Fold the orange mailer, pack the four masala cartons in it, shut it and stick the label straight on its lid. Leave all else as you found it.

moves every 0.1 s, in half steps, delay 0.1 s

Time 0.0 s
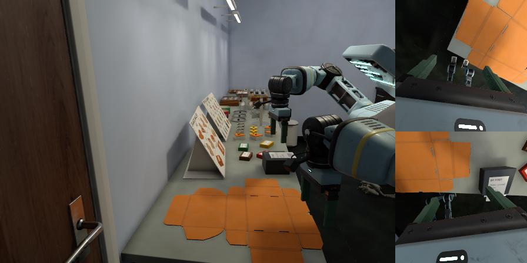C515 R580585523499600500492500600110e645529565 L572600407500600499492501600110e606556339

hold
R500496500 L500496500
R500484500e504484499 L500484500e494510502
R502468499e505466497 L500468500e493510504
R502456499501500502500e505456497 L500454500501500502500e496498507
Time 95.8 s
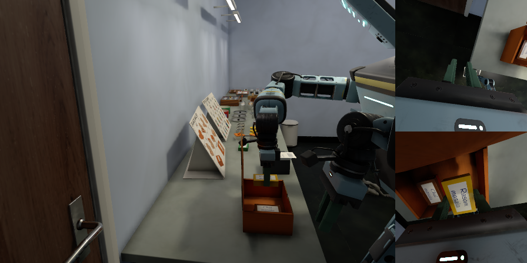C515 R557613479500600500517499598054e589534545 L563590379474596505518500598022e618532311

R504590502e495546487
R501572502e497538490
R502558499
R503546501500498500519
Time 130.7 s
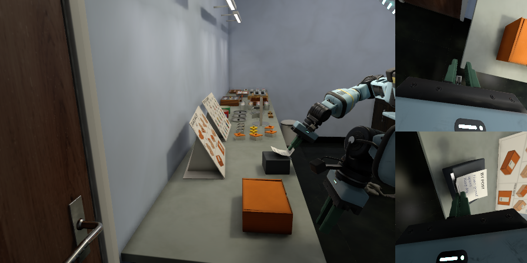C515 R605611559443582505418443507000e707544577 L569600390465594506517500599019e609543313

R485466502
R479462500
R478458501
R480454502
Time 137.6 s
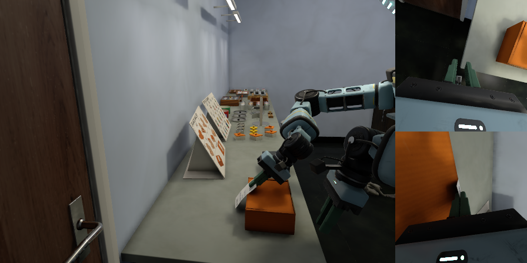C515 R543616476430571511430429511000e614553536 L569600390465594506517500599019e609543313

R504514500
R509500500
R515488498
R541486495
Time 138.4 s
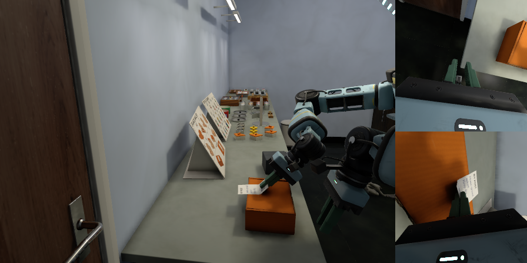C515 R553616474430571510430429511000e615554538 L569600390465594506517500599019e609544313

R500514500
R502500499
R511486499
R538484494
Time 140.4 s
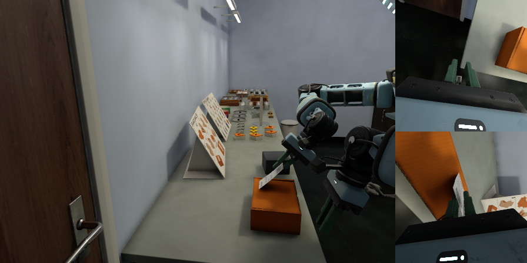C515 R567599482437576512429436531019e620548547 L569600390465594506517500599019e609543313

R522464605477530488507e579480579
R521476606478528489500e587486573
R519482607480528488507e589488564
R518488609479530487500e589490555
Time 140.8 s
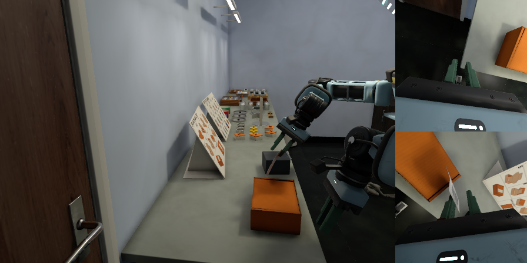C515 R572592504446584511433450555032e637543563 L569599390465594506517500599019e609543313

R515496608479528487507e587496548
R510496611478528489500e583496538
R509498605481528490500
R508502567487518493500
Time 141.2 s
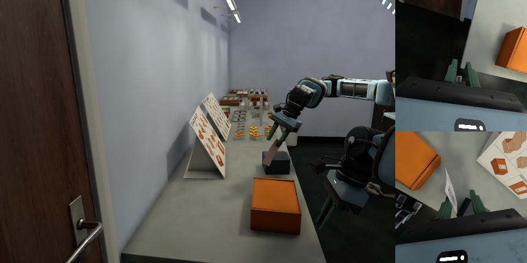C515 R575591528456590507444466576040e656541574 L569600390465594506517500599019e609543313

hold
hold
hold
R500500500
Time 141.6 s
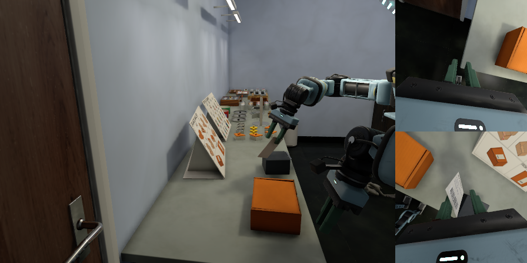C515 R576591533458591506447470580040e661541576 L569600390465594506517500599019e609543313

hold
hold
hold
hold
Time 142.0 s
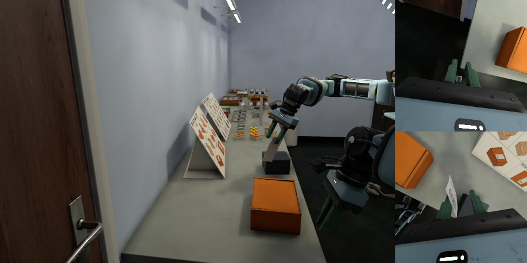C515 R576591533458591506447470579040e661541576 L569600390465594506517500599019e609543313

hold
R510506485500500500460
R520510466503498501500 L497500506502500499497
R523500439510492506500 L484494532505502493500
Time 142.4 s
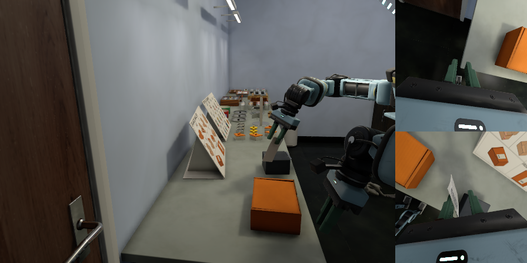C515 R577592531458590506447470579025e661541576 L569600390465594506517500599019e609543313

R518486418520486514500 L469490563507504484500
R504486410523482517500 L460488580510504481500
R494492412523480517500e418498461 L459490583512504480495
R485496412524480518500e414498454 L462492583512506481500
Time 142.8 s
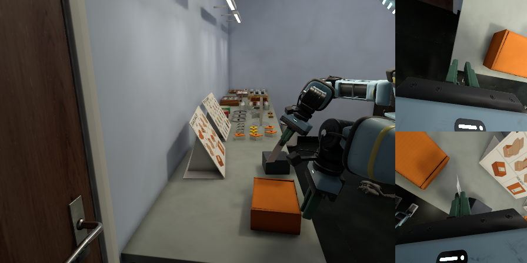C515 R580590514448585514443454568000e652542572 L562598404476596512519492598012e601543323

R482498416524480518500e414504445 L464494582512506481500
R479502418524480518500e415510440 L465496584512504481500
R476512424523482517500e422514439 L468506582510504481496
R473510428523482517500e430512434 L467502583511504482500
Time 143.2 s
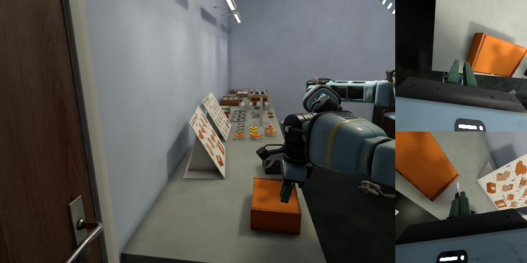C515 R576590496435574520442435549000e634543561 L555597422492597521520481596006e592545338

R473512432523480517500e439510433 L468504582512504481500
R474516434524480518500e446512436 L469510584512504481500
R474522441524480518500e453516437 L471516583511504482495
R474524446524482518500e460516442 L472514585511504482500
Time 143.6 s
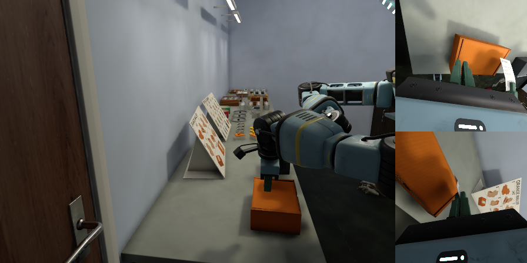C515 R570593481423560522446421528000e620546547 L548599440507596529520470593000e587548357

R479528455521482516500e470516448 L476518576511504482500
R489518472513488511500 L485514547
R497508490 L494506517503500498500
R501500497
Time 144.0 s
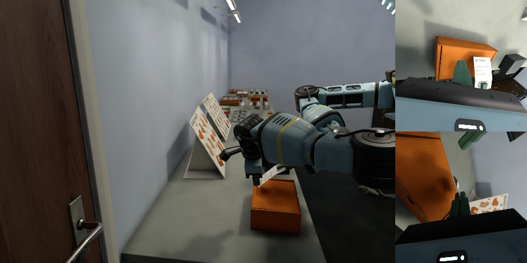C515 R566598473416550521452413512000e613549536 L544602453517593534519463591000e586551377

L499500498500500500500
L499500498
hold
R501502502 L500500500
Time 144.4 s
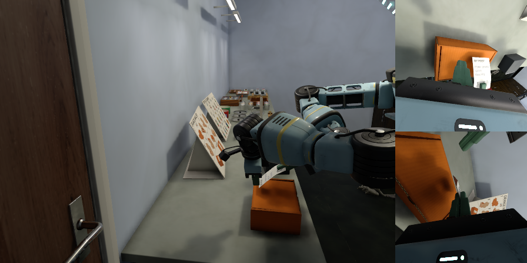C515 R566598473416550521452413512000e613549536 L544601453517592534519463591000e587551378

R503518501 L508502514502500499500
R503536501 L515504531503500498500
R504538500 L518508540502500496500
R506528499 L517508539502498496500
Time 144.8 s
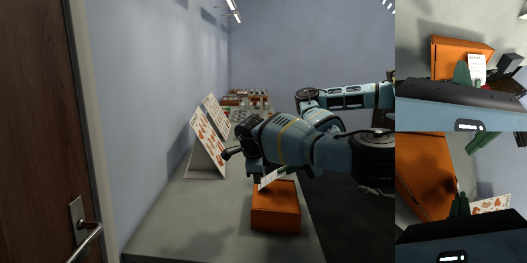C515 R567603473416550521452413512000e613551535 L546602457518592536519461590000e587552379

R508524498 L517510539505498497500
R510526497 L519514538505500497500
R511526496 L518516536505500497500
R512526498e498512492 L518516536502500496500
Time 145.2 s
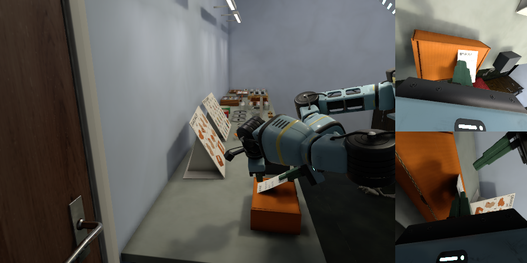C515 R568608473416550521452413512000e613555534 L550605466520590539517458589000e588554385

R511526499 L517520534502498496500
R509524500 L520522535505500497500e507508521
R508522498 L518524531505500497500
R505518497 L516524528503500498500
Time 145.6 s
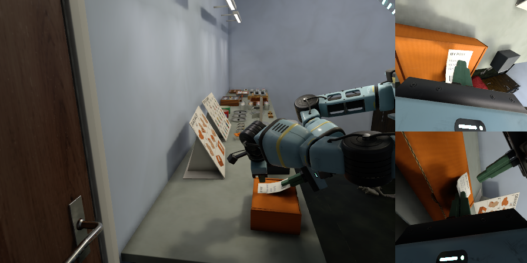C515 R571614472416550521452413512000e613558533 L553609473522588541516455588000e589556390

R502512499 L513530518
L507530508502500499500
R500500500 L504532502
R500500500500500500519 L503532501
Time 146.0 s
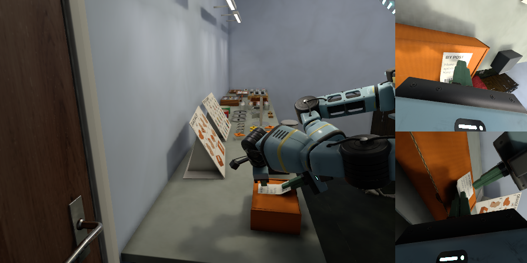C515 R571616472416550521452413512000e614560532 L556615476523587543515453587000e591560393

R496492500 L501520502
R492486502 L500512500
R494492501
hold
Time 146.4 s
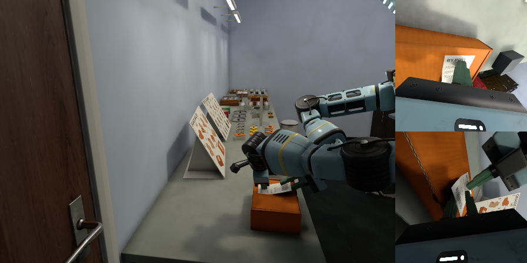C515 R570614472416550521452413512019e614559533 L556617476523587543515453587000e592561394

hold
hold
hold
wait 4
R497500502
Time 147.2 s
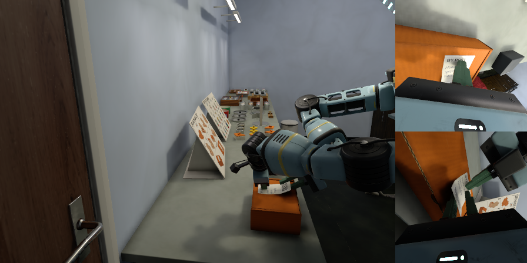C515 R570614472416550521452413512019e614559533 L556617476523587543515453587000e592561394

hold
hold
R506500499
R516500496
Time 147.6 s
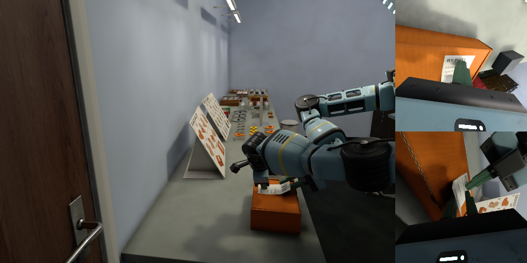C515 R570613472416550521452413512019e614559533 L556617476523587543515453587000e592561394

R522500494
R522500494
R528498493
R536496491e496504489
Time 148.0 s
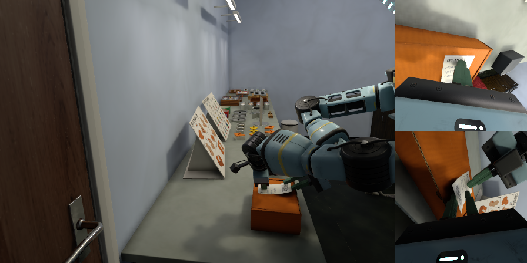C515 R574613471416550521452413512019e614560532 L556617476523587543515453587000e592561394

R539494492e495504487
R537494493
R525498495
hold
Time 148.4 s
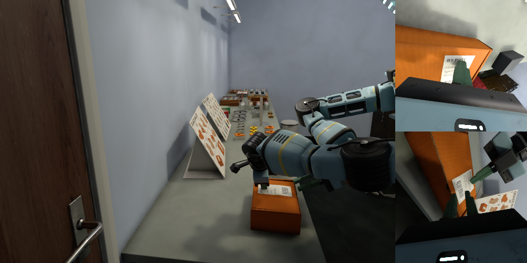C515 R582612469416550520452413512019e613562530 L556617476523587543515453587000e592561394

hold
hold
R505490534497500486504 L500514500
R513480568493500472507
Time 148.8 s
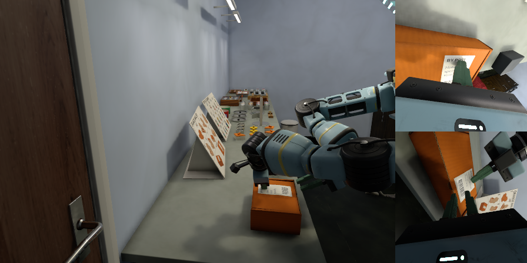C515 R584612469416551520451414512019e613562529 L556617476523587543515453587000e592561394

R515476583492500465500 L503498501
R512478583492500465503e563438603 L511484499
R509476580492500465500e572434595 L536482491
R509474580492500465504 L556492482
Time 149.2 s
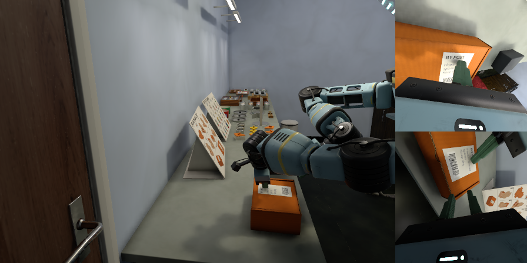C515 R587607487432571517431430517029e624552550 L558616477523587543515453587000e591561392

R506474579492500465500 L545514486
R502476581492500465503 L519532496
R497476584492500465500 L501526502
R496478583492500465504 L499510503
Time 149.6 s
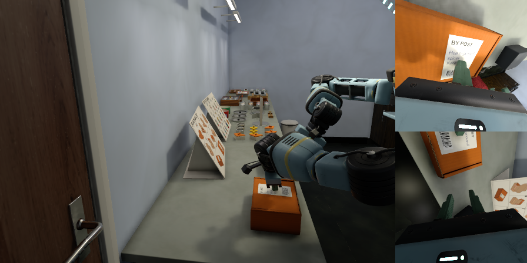C515 R588601505452587512416450520036e642541567 L565618474523587543515453587000e590564384

R493478582491500464500 L501496502
R492478576493500467500 L509480500e492484491
R496484546495500480500 L537478493
R502494515 L560490484
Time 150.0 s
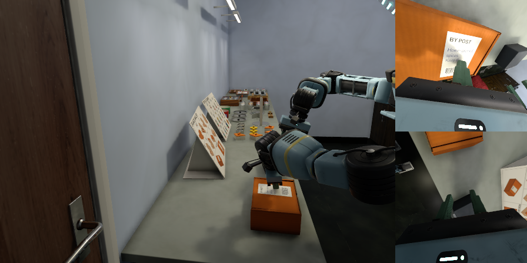C515 R586596521473596506407473523040e654536573 L567615474523588543515454587000e589563383

L545516486
L516532496
L501528502
L498508501
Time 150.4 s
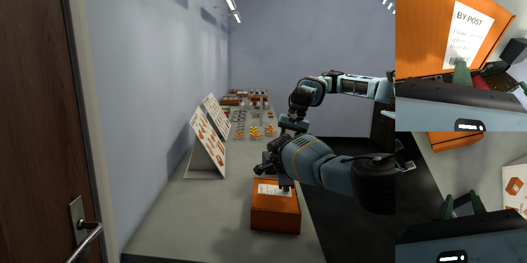C515 R587596522475597506406474523040e655536573 L574618472523587543515453587000e589565377

L500492500
L503478501
L503478501
L500488500
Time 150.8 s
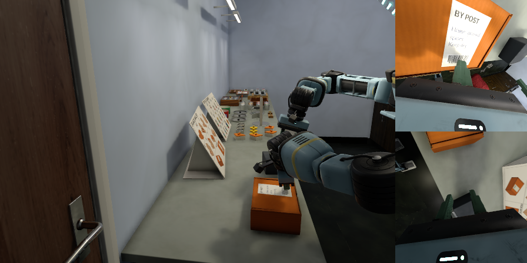C515 R587596522475597506406474523040e655536573 L575615472523587543515453587000e589564377

hold
hold
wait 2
R500502500 L502502499
hold
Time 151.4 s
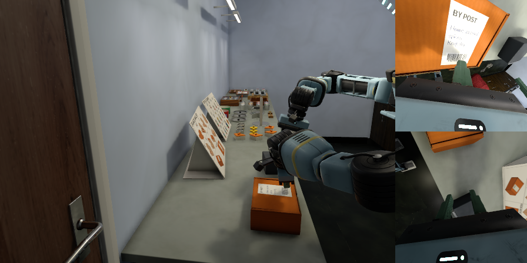C515 R587596522475597506406474523040e655536573 L575615472523587543515453587000e589563377

hold
hold
L491468468494500506510e491470473
L483438434489500513516e486446443
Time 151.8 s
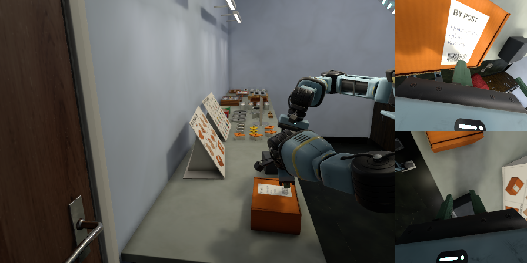C515 R587596522475597506406474523040e654536573 L575614471523588542515454587000e589563376

L478434412488500516500e491444427
L477450403487500514508e497454421
L474460397487500514500e503460420
L474466397488502516508e510466421
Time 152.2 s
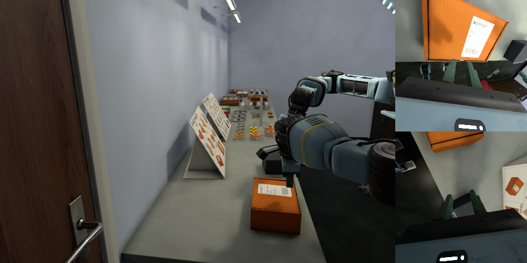C515 R587596522475597506406474523040e655536573 L570602452512593534520464591024e587552362

L473470396490502515500e516470422
L472478394487500514508e518474423
L471482392487500514500e522476425
L474484402489500513500
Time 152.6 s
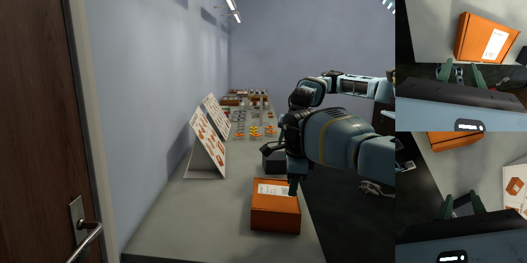C515 R587596522475597506406474523040e654536573 L564596429501596526524474594040e590546345

L483488438493500508500
L494498478
hold
hold
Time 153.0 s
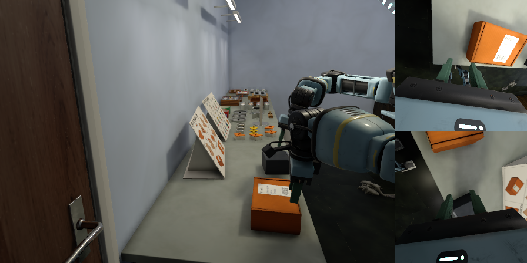C515 R587596522475597506406474523040e655536573 L561594418497597523525479595040e594543335

hold
hold
hold
hold
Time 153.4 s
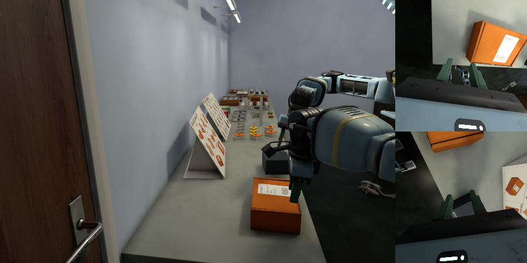C515 R587596522475597506406474523040e654536573 L561594418497597522525479595040e593543336

hold
hold
hold
hold
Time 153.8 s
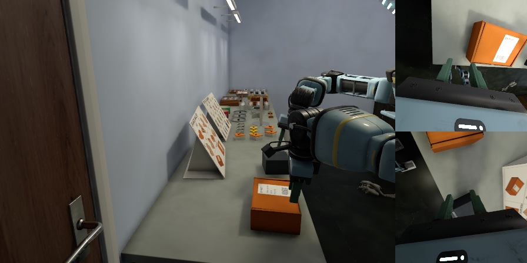C515 R587596522475597506406474523040e654536573 L561594418497597522525479595040e593543336

done
